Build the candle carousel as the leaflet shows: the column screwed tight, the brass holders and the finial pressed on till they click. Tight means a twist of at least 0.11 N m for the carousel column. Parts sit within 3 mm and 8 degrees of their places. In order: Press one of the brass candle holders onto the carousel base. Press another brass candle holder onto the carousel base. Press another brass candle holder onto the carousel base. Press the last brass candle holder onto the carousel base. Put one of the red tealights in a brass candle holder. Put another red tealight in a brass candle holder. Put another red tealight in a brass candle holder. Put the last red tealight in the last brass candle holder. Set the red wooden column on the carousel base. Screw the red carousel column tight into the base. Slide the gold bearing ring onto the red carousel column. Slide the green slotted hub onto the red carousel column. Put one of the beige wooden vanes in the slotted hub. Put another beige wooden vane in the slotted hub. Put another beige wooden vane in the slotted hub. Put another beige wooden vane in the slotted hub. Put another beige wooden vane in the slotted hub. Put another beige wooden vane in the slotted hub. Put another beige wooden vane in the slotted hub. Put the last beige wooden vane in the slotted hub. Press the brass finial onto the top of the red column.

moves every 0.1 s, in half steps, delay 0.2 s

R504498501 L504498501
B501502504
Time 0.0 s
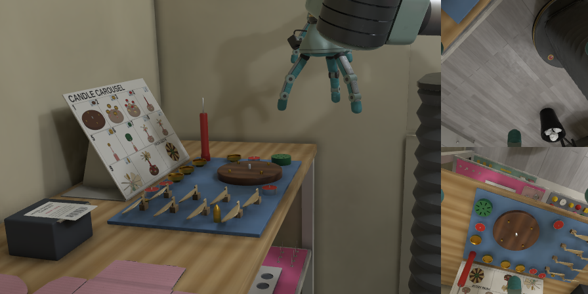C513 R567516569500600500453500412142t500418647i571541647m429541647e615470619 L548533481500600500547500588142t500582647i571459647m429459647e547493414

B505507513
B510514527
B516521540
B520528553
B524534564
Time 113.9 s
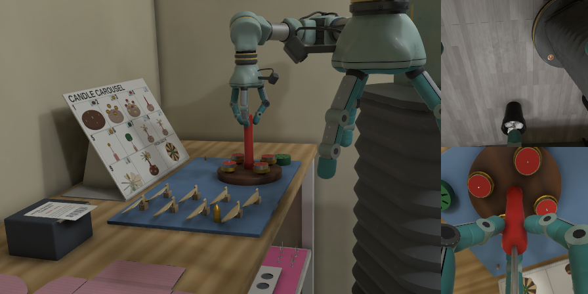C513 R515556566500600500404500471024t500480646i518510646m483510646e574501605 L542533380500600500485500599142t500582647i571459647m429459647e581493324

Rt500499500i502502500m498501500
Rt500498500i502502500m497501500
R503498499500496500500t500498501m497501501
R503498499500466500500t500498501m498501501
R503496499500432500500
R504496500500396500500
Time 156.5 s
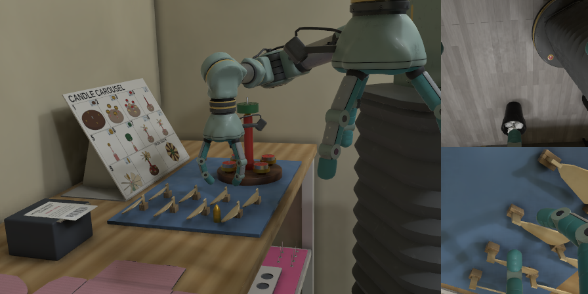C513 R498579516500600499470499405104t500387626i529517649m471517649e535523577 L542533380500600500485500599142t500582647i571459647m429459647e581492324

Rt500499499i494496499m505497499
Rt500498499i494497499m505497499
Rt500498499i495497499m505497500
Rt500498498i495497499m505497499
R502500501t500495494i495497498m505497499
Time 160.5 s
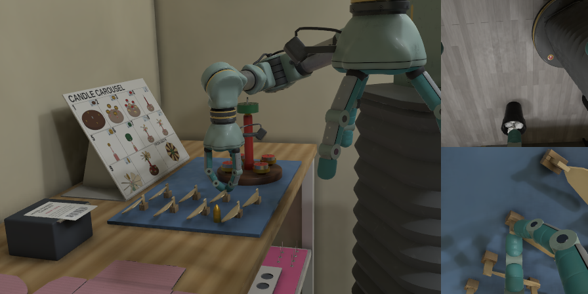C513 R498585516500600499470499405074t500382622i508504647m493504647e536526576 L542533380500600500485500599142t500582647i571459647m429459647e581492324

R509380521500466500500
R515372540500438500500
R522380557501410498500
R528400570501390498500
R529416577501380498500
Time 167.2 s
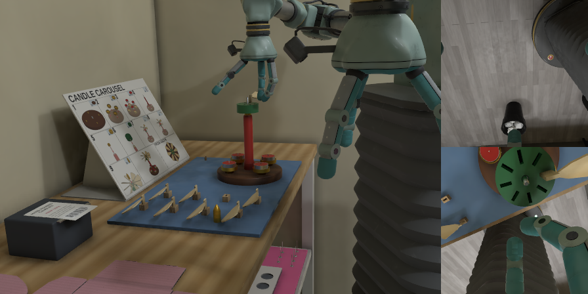C513 R522539554500600501598500521082t500384623i513508647m487508647e570493603 L542533380500600500485500599142t500582647i571459647m429459647e581492324

R499544416497618501500t500501501e424526468
R495546415497620501500t500501501
R491546414499622502500t500499499
R488548410500624500500
R486548412500624500500
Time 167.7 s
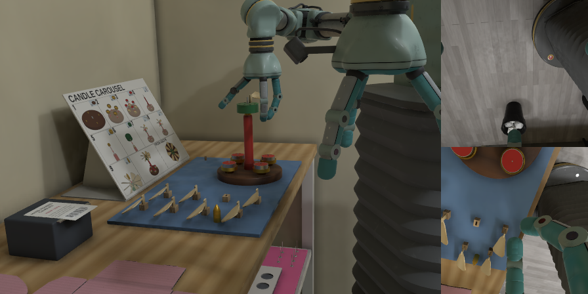C513 R522549536500600500582500443080t500386626i513508647m487508647e556496598 L542533380500600500485500599142t500582647i571459647m429459647e581492324

R481552412499624502500t500498498
R480564416499618502500t500498498
R480590427499604502500t500498498
R485612443498582499500t500498498
R492618465499552502500t500499500e485576465
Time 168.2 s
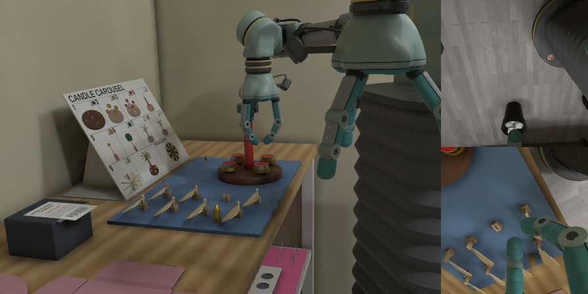C513 R519560518500600501509501400082t500383622i513508647m487508647e539506585 L542533380500600500485500599142t500582647i571459647m429459647e581492324

R497604484499528502500
R500578496t500501501
R502550501
R502524501
R502508501t500499499
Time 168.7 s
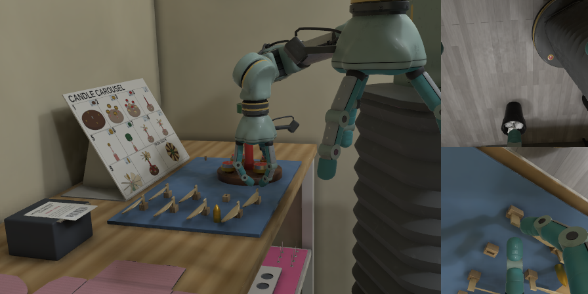C513 R516582510500600500470500405083t500382621i513508647m487508647e535521578 L542533380500600500485500599142t500582647i571459647m429459647e581492324

hold
hold
Ri498499499m503498499
Rt500500501i497498500m503498500
hold
Ri497498500m503498500
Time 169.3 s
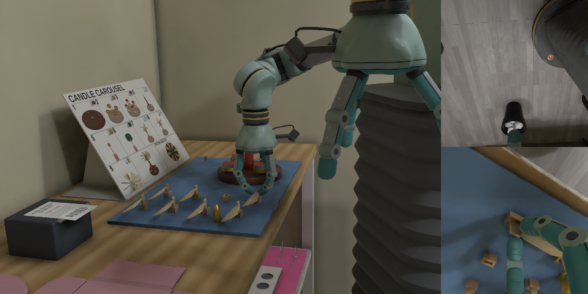C513 R516585510500600500470500405082t500381621i513507647m488507647e535522578 L542533379500600500485500599142t500582647i571459647m429459647e581492324

Rt500498498i497498500m503498500
Rt500497497i496498500
Rt500498498m502499500
Rt500500501i497498499m502499499
Ri495498498m504498498
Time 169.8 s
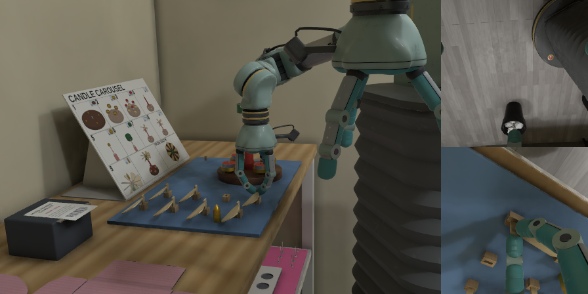C513 R516585510500600500470500405077t500381620i509505647m491505647e535522578 L542533380500600500485500599142t500582647i571459647m429459647e581492324

Ri494498497m505498498
Rt500498498i493498497m506498498
Rt500497497i494499497m507499498
Rt500498498m507500497
hold
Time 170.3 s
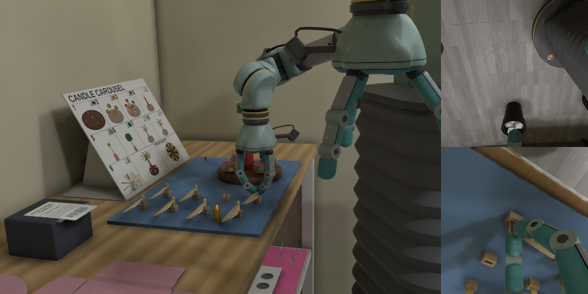C513 R516585510500600500470500405074t500382621i507504647m492503647e535522578 L542533380500600500485500599142t500582647i571459647m429459647e581492324

hold
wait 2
R501498503
hold
hold
R502498501
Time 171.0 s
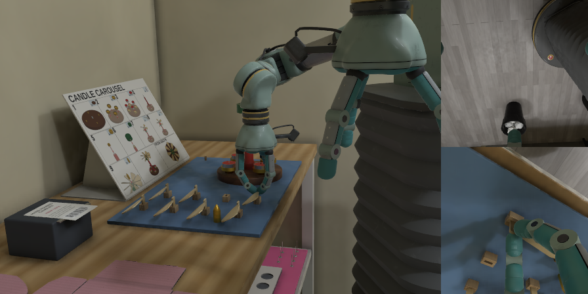C513 R516585510500600500470500405075t500381620i508504647m493504647e535522578 L542533380500600500485500599142t500582647i571459647m429459647e581492324

hold
hold
R502488501
R502472501
R501442503
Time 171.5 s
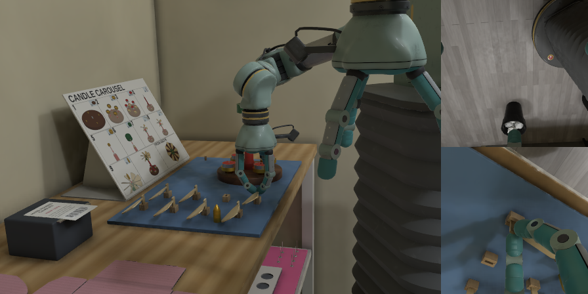C513 R516585510500600500470500405075t500381620i508504647m493504647e536522578 L542533379500600500485500599142t500582647i571459647m429459647e581492324

R502414505
R500380517500502500500
R501358532
R497352559500506500500
R497360584500508500500
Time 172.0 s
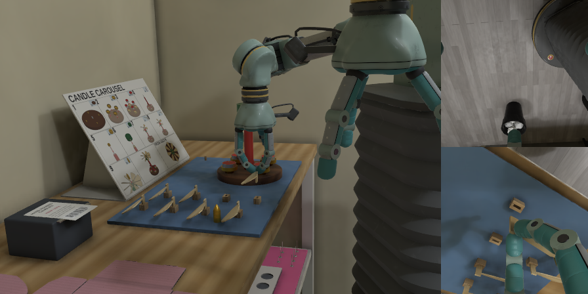C513 R516570512499600500469500405075t500381620i508504647m493504647e534516579 L542533380500600500485500599142t500582647i571459647m429459647e581492324

R494382613501512498500
R494400632499514497500
R493414645499516497500
R493418647500516500500
R492426644502514501500
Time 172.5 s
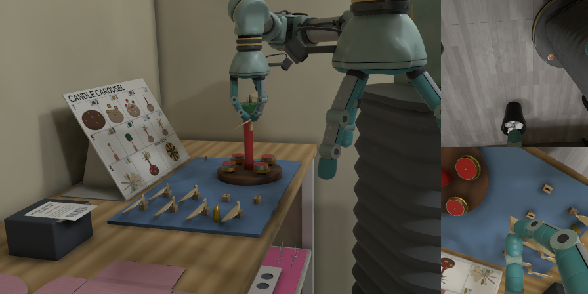C513 R515545532500600500463500407075t500381620i508504647m493504647e545500591 L542533380500600500485500599142t500582647i571459647m429459647e581492324

R493436634502514501500
R496466603
R498494570500508500500
R500510534
hold
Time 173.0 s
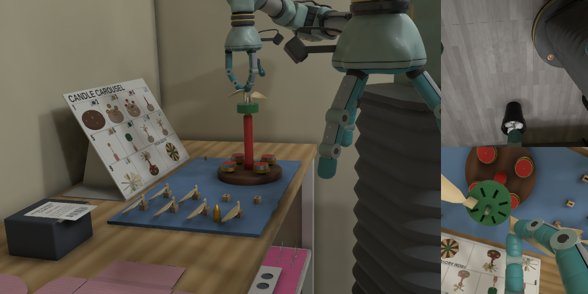C513 R513532559500600499454499411075t500381620i508504647m493504647e564494601 L542533380500600500485500599142t500582647i571459647m429459647e581492324

R501500503502500501500
hold
hold
hold
hold
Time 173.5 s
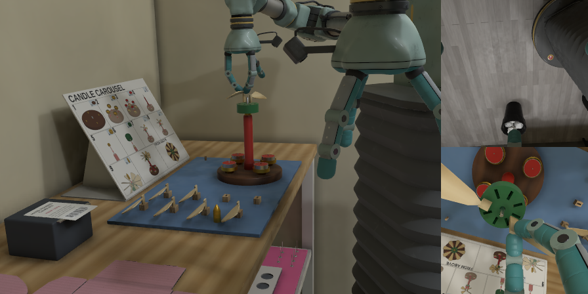C513 R512534562500600500453500412075t500381620i508504647m493504647e567494602 L542533380500600500485500599142t500582647i571459647m429459647e581492324

hold
R503498497
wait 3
R501500496
R501502496
R501506496
R501508496
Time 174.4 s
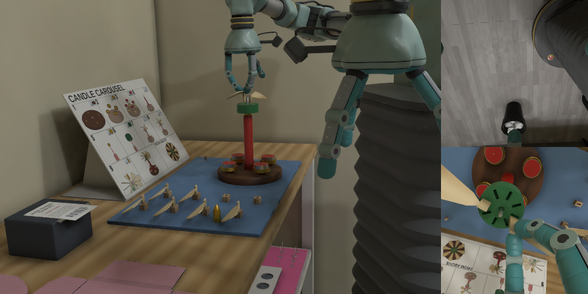C513 R512534562500600500453500412075t500381620i508504647m493504647e567494602 L542533380500600500485500599142t500582647i571459647m429459647e581492324

R503508497
R503508499
hold
hold
hold
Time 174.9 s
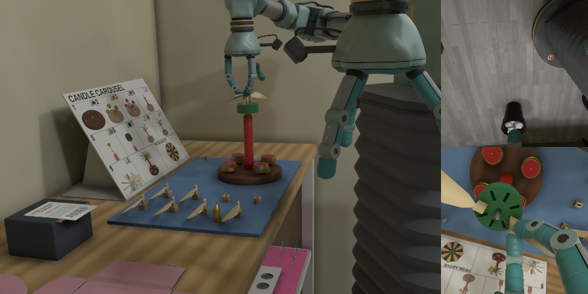C513 R512536561500600500453500412075t500381620i508504647m493504647e567495602 L542533380500600500485500599142t500582647i571459647m429459647e581492324

R503498499
hold
hold
R503506499
R503514499
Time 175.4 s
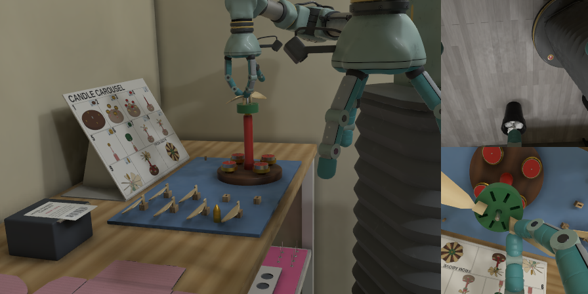C513 R512536561500600500453500412075t500381620i508504647m493504647e567495602 L542533380500600500485500599142t500582647i571459647m429459647e581492324

R504514500
hold
hold
hold
Ri503502500m497502500
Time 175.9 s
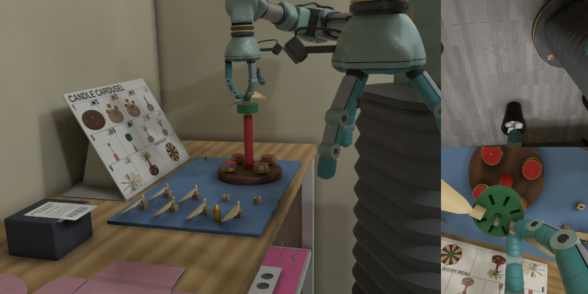C513 R512538561500600500453500412075t500381620i508504647m493504647e567495603 L542533380500600500485500599142t500582647i571459647m429459647e581492324

hold
Ri503502500m497502500
Ri503502500m497502500
Ri503502500m497502500
hold
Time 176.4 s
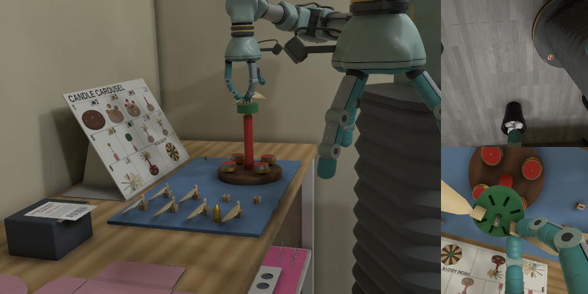C513 R512538561500600500453500412079t500381620i511505647m490506647e567495603 L542533380500600500485500599142t500582647i571459647m429459647e581492324

Rm498501500
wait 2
R500478496
R492458486
R473438462500496500500
R454436434500494500500
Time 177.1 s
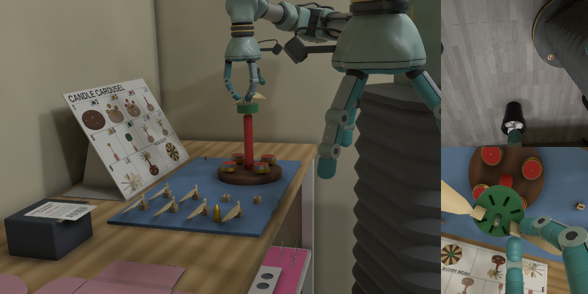C513 R512538561500600500453500412083t500381620i513507647m487507647e567495603 L542533380500600500485500599142t500582647i571459647m429459647e581492324

R430462406500488500500
R413496389500486500500e377488429
R404530379500482500500e375500418
R403550381500482500500e381516411
R414574392500484500500
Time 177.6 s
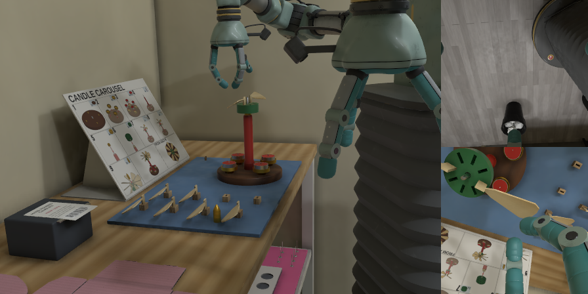C513 R502529548500600500458500409084t500381620i513507647m487507647e550492594 L542533380500600500485500599142t500582647i571459647m429459647e581492324

R427600409499486502500
R447626431499490502500
R462644452
R477656470499496502500
R485658482
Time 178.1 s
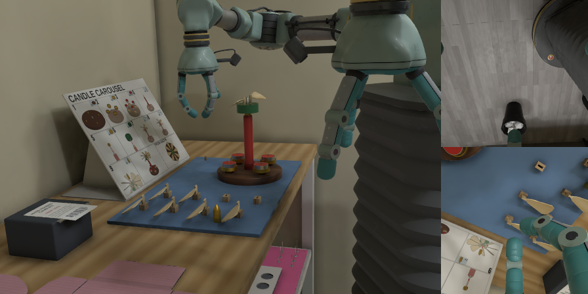C513 R484545526501600500468500405084t500381620i513507647m487507647e530499578 L542533379500600500485500599142t500582647i571459647m429459647e581492324

R493646489
R498626495
R501594498
R502564501
R502532501
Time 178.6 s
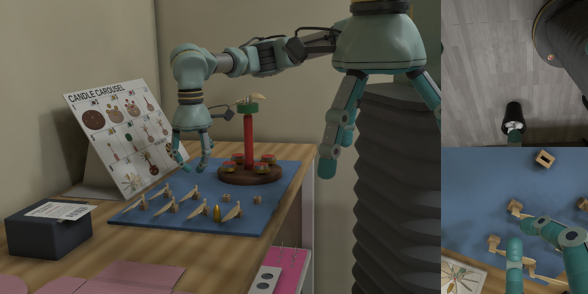C513 R480577521501600500470500405084t500381620i513507647m487507647e529517573 L542533380500600500485500599142t500582647i571459647m429459647e581492324

hold
hold
hold
hold
hold
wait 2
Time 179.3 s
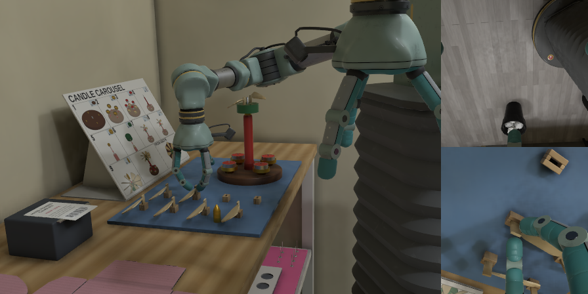C513 R480585521500600500470500405084t500381620i513507647m487507647e530522572 L542533380500600500485500599142t500582647i571459647m429459647e581492324

hold
Ri497499500m503498500
hold
R504498501
Ri497498500m503498500
Ri497498500m503498500
Ri497498500m503498500
hold
Ri497499499m503499499
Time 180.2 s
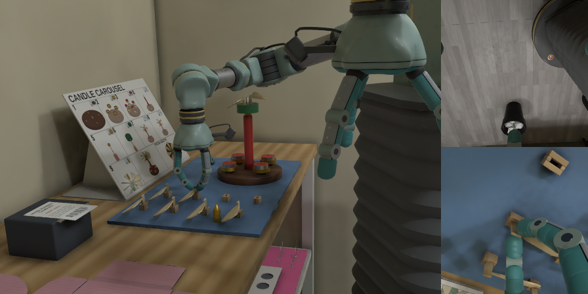C513 R481585522500600500470500405078t500381620i509505647m491505647e530522572 L542533380500600500485500599142t500582647i571459647m429459647e581492324

Ri495498498m504499499
Ri494498497m505499498
Ri493498497m506500498
Rm507500497
Ri493498497
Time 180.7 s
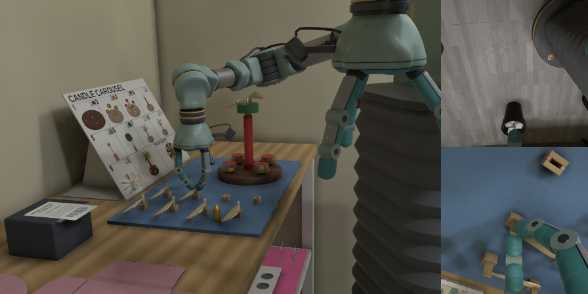C513 R481585522500600500470500405075t500381620i508504647m492504647e530522572 L542533380500600500485500599142t500582647i571459647m429459647e581492324

hold
R502492501
R502482501
R502460501
R502434501
